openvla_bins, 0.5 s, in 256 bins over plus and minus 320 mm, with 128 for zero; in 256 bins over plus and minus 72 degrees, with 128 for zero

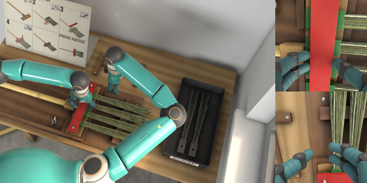R -92 -22 1330, -4 46 89, -29 84 -45, 26, tips 0 -22 146, 12 21 146, -12 21 146. L -239 62 1339, -12 44 89, 95 32 -3, 36, tips 0 27 145, 12 -26 146, -12 -26 146. Base. Camera 1269, 4 -47 -88

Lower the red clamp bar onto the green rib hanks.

119 121 131 127 133 137 53 128 128 128 128 128 128 128 128 128 125 124 118 128 128 128 82 128 129 128 128 128 128 128 128 128 128 128 128
